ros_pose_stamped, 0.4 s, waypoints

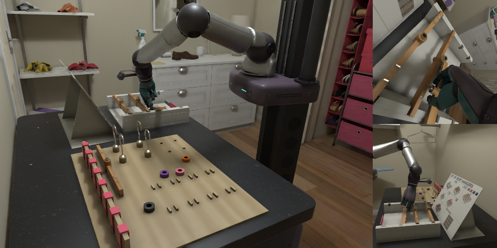R 465 -210 814, -29 30 -91, 4 -95 -32, 20, tips 15 22 124, 15 71 126, 6 43 75, -10 40 66, -22 39 60. Base. Camera 649 987 1223, -27 -89 -37, -96 28 3
pose: {position: {x: 0.4649, y: -0.2096, z: 0.8143}, orientation: {x: -0.976, y: -0.045, z: 0.140, w: 0.159}}
gripper: {position: 0.0202}
thumb: {thumb_x: 0.0151, thumb_y: 0.0222, thumb_z: 0.1242}
index: {index_x: 0.0151, index_y: 0.0715, index_z: 0.1257}
middle: {middle_x: 0.0063, middle_y: 0.0433, middle_z: 0.0747}
ring: {ring_x: -0.0097, ring_y: 0.0403, ring_z: 0.0664}
little: {little_x: -0.0216, little_y: 0.0393, little_z: 0.0599}
base: {forward: 0.0000, left: 0.0000, turn_left: 0.000}

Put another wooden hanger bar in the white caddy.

pose: {position: {x: 0.4649, y: -0.2097, z: 0.8144}, orientation: {x: -0.976, y: -0.044, z: 0.140, w: 0.159}}
gripper: {position: 0.0000}
thumb: {thumb_x: 0.0151, thumb_y: 0.0327, thumb_z: 0.1243}
index: {index_x: 0.0157, index_y: 0.0613, index_z: 0.1254}
middle: {middle_x: 0.0065, middle_y: 0.0434, middle_z: 0.0744}
ring: {ring_x: -0.0097, ring_y: 0.0403, ring_z: 0.0665}
little: {little_x: -0.0213, little_y: 0.0393, little_z: 0.0592}
base: {forward: 0.0001, left: 0.0001, turn_left: 0.000}
